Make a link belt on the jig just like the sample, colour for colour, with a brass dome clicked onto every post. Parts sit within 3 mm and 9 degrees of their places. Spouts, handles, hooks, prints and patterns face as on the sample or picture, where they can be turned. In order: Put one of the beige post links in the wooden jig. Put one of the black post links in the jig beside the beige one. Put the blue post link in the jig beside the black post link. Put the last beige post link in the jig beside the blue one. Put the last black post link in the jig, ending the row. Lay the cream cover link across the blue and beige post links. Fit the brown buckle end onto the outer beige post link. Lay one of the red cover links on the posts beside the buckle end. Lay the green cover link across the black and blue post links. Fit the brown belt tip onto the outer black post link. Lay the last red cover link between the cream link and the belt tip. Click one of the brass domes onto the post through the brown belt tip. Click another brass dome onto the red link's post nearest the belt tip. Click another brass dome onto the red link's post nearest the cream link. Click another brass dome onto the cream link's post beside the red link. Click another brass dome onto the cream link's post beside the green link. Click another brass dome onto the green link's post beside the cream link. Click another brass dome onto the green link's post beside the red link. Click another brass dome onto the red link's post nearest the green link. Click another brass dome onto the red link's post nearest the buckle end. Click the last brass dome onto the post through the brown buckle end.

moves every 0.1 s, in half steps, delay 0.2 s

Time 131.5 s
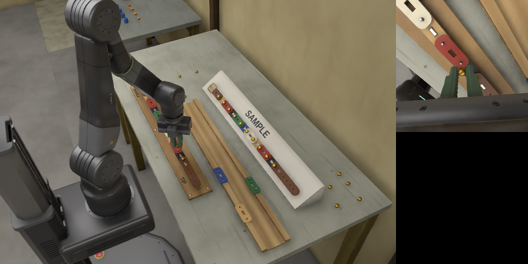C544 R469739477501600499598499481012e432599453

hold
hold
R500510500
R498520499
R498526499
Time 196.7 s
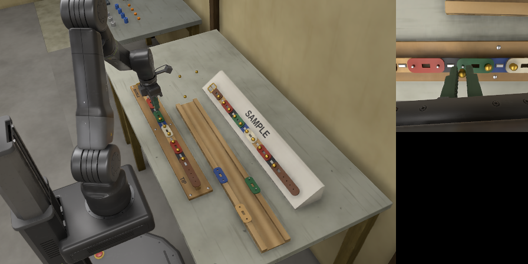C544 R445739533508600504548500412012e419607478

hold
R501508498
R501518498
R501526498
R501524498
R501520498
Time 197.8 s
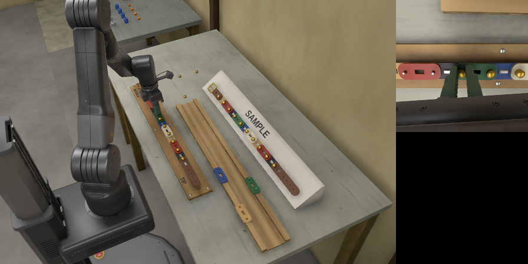C544 R446745532508600504548500412012e420610484

hold
R501506498
R501502498500500500510
R501500498
hold
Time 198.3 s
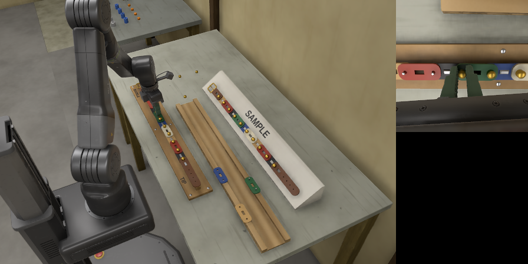C544 R446746533508600504548500412012e420610484

hold
hold
R499492497
R497486497
R495482496
R495484496
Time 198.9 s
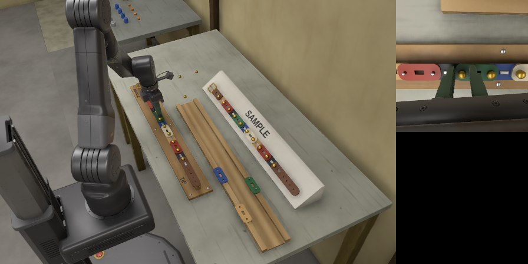C544 R446746533508600504548500413022e420610483

R497490497
hold
hold
R501500498500500500478
hold
R501498498
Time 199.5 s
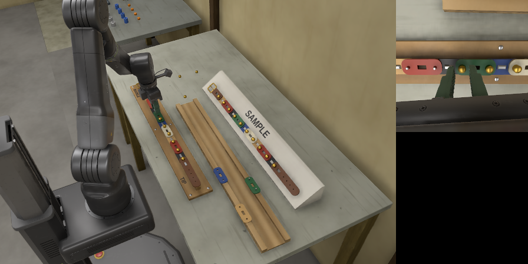C544 R445743532508600504548500413022e419608481

hold
R501500498
R501504498
R501506498
R501508498
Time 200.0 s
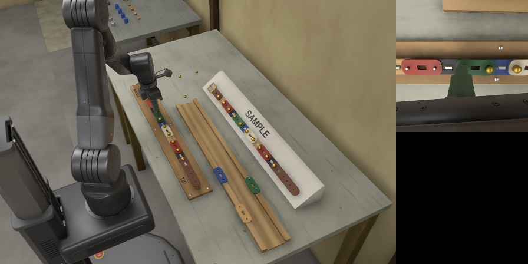C544 R445743532508600504548500413000e419608481

R499510497
R501512498
R501516498
R501520498
R501524498
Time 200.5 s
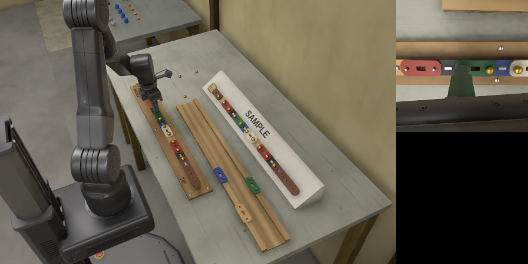C544 R445743532508600504548500413000e419609482

hold
hold
hold
R501510498
R501498498
R505484504499500502500
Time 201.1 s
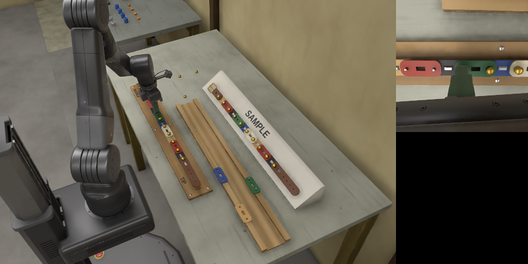C544 R445744532508600505548500413000e419609482

R512472512499500502525
R530480532499500502500
R545494552498500504500
R557506565498500506500
R563512572498500506500
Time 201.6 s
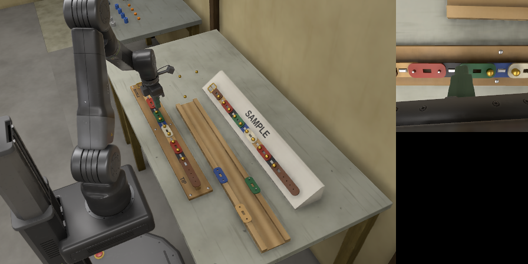C544 R448740536507600504548500413004e421609481

R564514575498500506500
R563514572498500504500
R558514568498500504500
R551514559498500504500
R537514542
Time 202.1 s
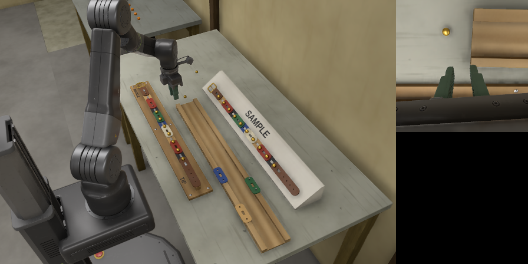C544 R464743555502600501548500412025e431620495

R520512524
R508504508500500500500
R502500501
hold
hold
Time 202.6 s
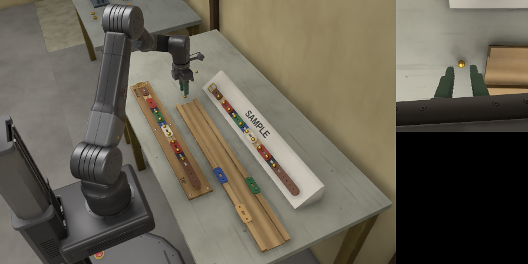C544 R473747565500600500548500412025e437629503

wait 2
R497498497
R497496497
hold
R499498497
hold
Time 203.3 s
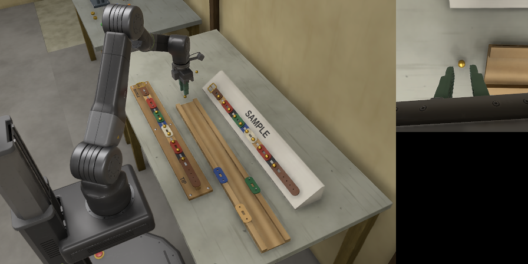C544 R473747565500600500548500413025e437629503

hold
R499512497
R500528500
R500534500
R501528498
R499514497
hold
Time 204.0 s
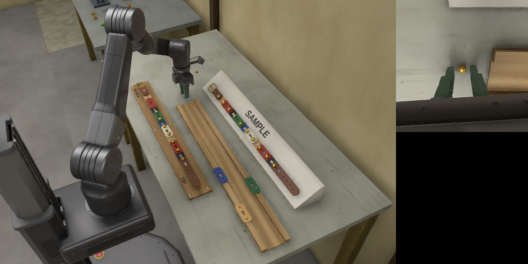C544 R473752566500600500548500413025e438631505

hold
R499498497500500500475
hold
hold
hold
hold
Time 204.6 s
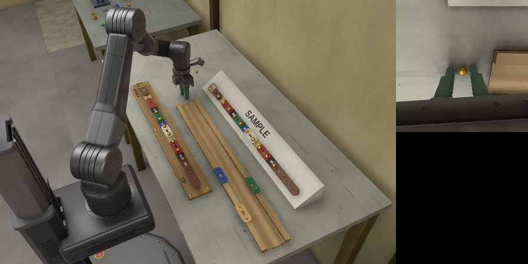C544 R473754566500600500548500412017e438633506

R499490497
R496480494
R480472485
R462470473
R440470457
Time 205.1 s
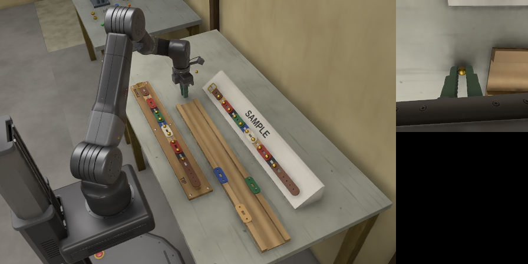C544 R472751565500600500548500412012e437631505

R425470446
R416470441
R416470441
R421472445
R430476451
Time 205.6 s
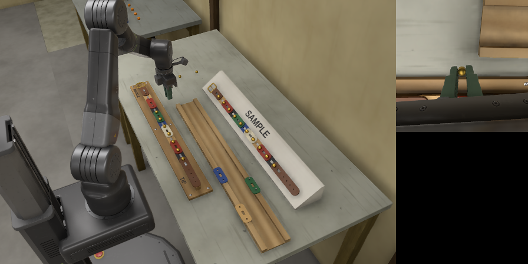C544 R454744553500600500548500413012e428620495

R448482463
R469488476
R486494487
R495498496
hold
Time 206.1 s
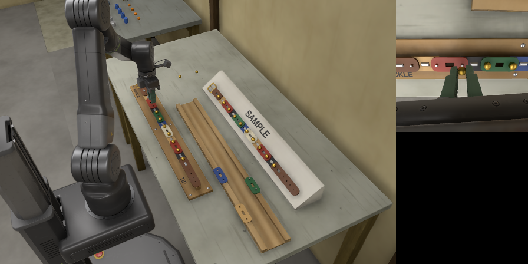C544 R440739543500600500548500412012e419611485

hold
hold
hold
R501500498
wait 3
R502508496
R502518496
R501524498
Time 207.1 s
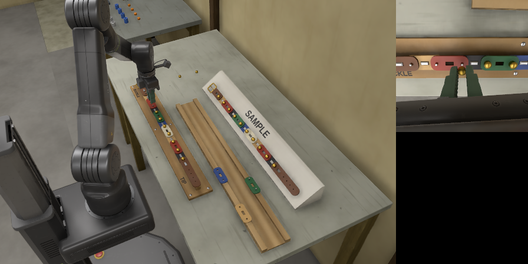C544 R440739543500600500548500412012e419611485

R498524499
R499520497
R501514498
R501514498
R501518498
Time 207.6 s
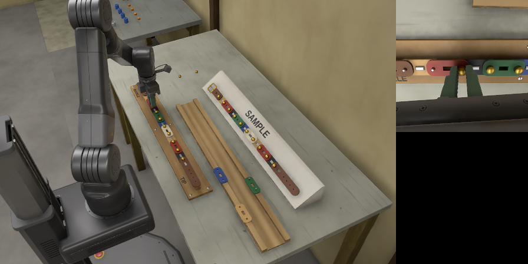C544 R440745543500600499548499412012e419614489

hold
R501516498500500500500
hold
hold
hold
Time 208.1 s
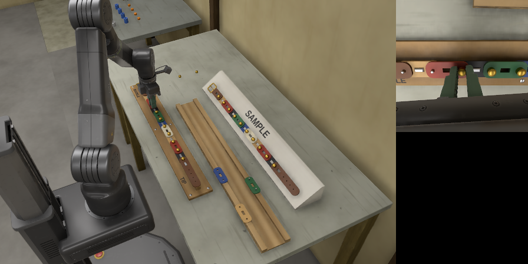C544 R440746543500600500548500413013e419614490

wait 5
R500506496
R500502496499500502510
R500500496
hold
hold
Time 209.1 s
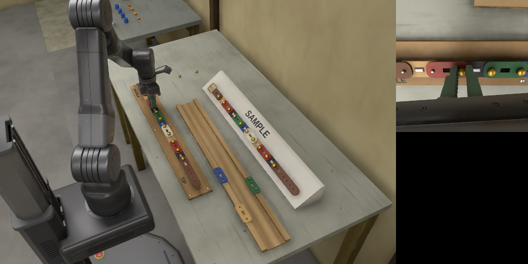C544 R440746543500600500549500413012e419614490

hold
R501492498
R501486498
R501484498
R500486500
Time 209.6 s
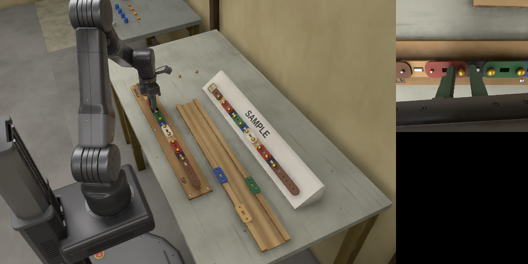C544 R440746543499600500548500413022e419614489

R500490500
hold
hold
R501500498501500498478
hold
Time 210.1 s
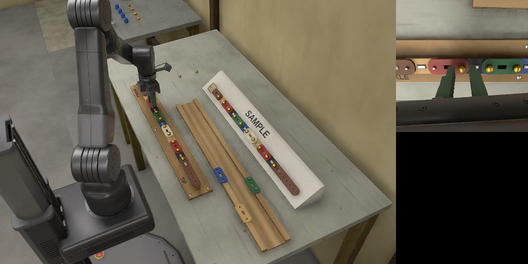C544 R440743543500600500548500413022e419613488

R499498497500500500500
hold
hold
R501500498
hold
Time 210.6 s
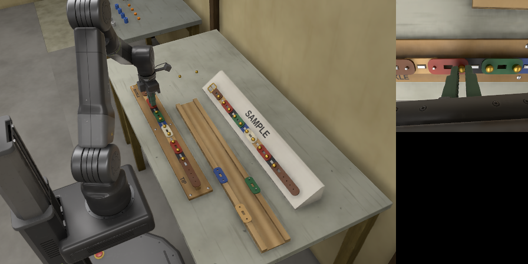C544 R440743543500600500548500413000e419613487

R501502498
R501504498
R501508498
R499510497
R499514497
R499518497
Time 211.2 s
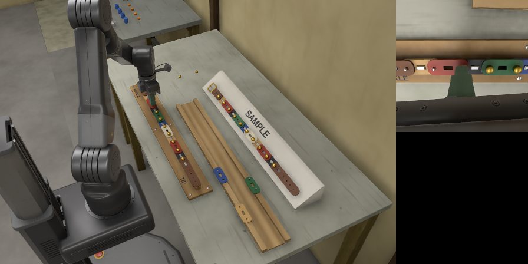C544 R440743543500600500548500413000e419613488

R499520497
R499524497
hold
hold
R499510497
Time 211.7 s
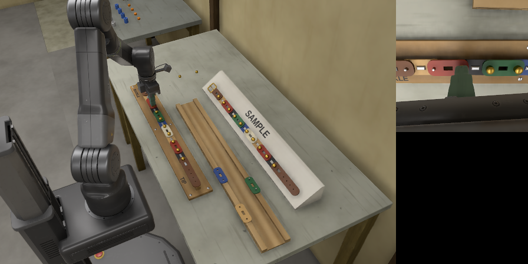C544 R440744543500600501549500413000e419613489

R501498498
R505486504
R512478514500500500525
R526484535501500498500
R541494561
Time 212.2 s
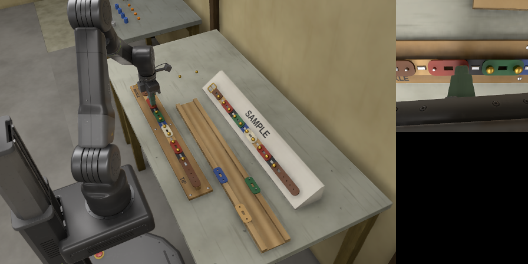C544 R440743544500600500548500413000e419613488

R553502579501500498500
R559506586502500496500
R561508587
R558508588503500497500
R558506588503500497500
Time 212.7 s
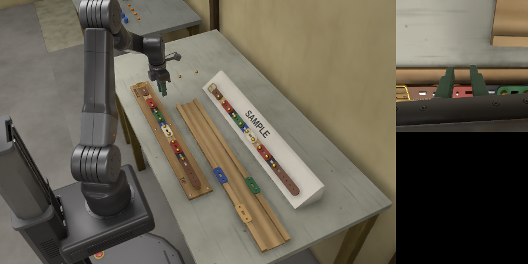C544 R452742561502600500548499413025e424620497

R558506588503500497500
R561508587503500497500
R559508586503500497500
R558506588502500494500
R558506588
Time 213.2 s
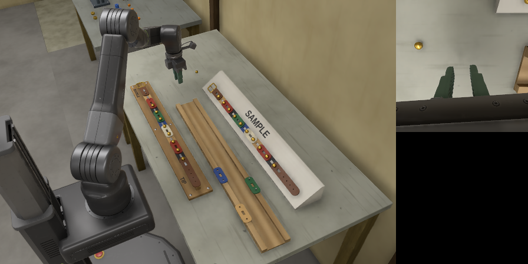C544 R468744585504600502548500413025e433637511

R554506584503500497500
R549506575503500497500
R538502555503500497500
R523500534
R509496515
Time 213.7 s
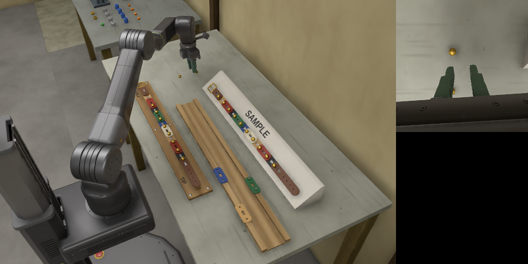C544 R483746608507600503548499413025e440664525

hold
hold
hold
hold
hold
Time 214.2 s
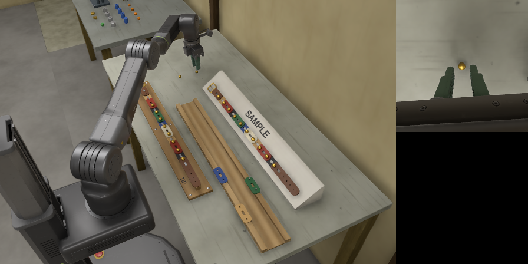C544 R486747612507600504548500412025e442673527

R497496497
hold
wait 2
R501512498
R503526499
R501532498
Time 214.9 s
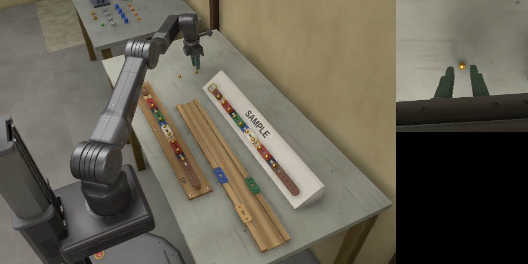C544 R486747612507600504548500412025e442672527

R499528497
R499516497
hold
hold
R499496497500500500475
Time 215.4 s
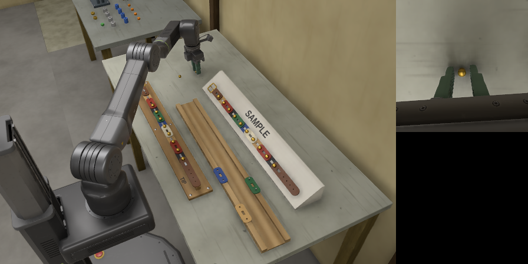C544 R486754612507600504548500412025e442676528

hold
hold
hold
hold
hold
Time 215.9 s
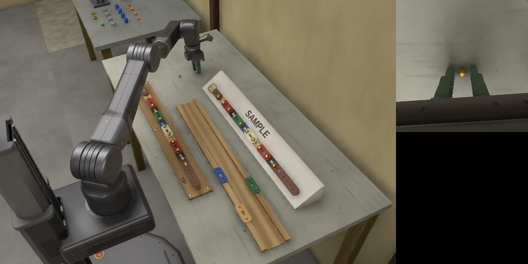C544 R486753613507600504548500412019e442677528

hold
R497488497
R494480493
R483474478
R467476460
R450476440
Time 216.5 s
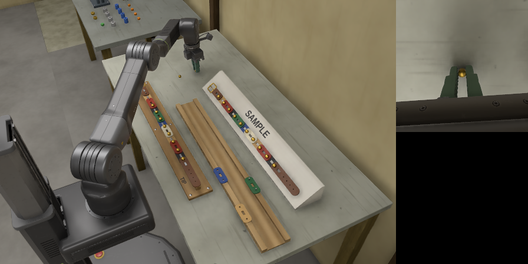C544 R486751612507600504548500412012e442675528

R436480425
R431482417
R427484415
R429484416
R429484416
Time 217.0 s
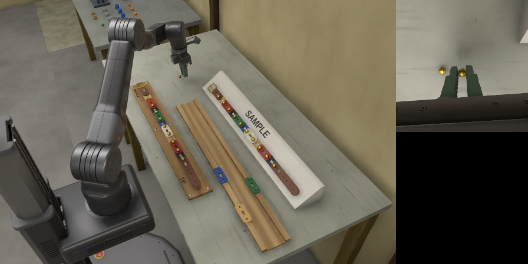C544 R470746594508600505548500412012e434647518

R429484416
R429484416
R429482416
R430484418
R433484422500500500500
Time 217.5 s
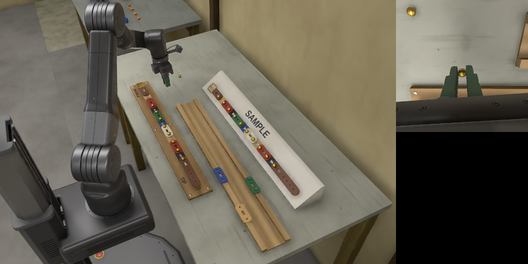C544 R452742572508600504548500412012e424626504

R439486429
R455490446
R473494467
R489496485
hold
